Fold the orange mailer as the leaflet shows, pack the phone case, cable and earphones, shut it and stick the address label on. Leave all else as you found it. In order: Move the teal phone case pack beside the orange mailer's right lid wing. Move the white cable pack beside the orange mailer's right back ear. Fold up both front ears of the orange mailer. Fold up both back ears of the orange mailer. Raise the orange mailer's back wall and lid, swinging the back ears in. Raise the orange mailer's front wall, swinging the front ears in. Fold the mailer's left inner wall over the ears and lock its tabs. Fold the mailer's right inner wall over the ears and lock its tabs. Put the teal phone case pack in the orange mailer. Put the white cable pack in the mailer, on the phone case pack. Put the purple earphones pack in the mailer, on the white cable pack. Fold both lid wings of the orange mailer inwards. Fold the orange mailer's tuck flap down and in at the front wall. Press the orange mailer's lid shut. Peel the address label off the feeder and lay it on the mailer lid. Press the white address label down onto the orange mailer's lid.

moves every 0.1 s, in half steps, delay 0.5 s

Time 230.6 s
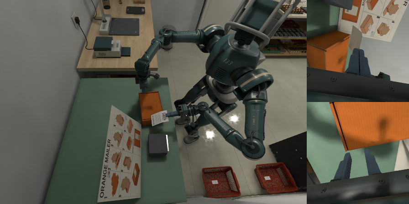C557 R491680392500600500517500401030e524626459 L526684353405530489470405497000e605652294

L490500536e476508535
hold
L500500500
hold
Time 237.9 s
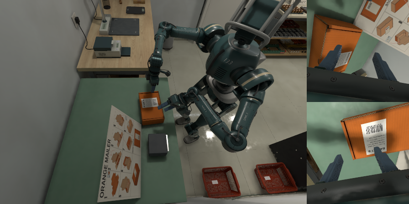C557 R505679398492600499517500401070e524622472 L521682357424564487441424473070e598647297

hold
hold
hold
hold
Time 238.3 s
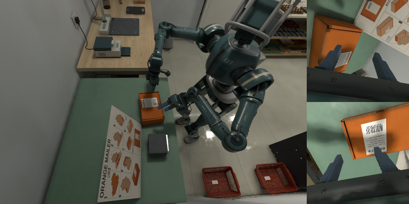C557 R505679398492600499517500401070e524622472 L521682357424564487441424473070e598647297

done
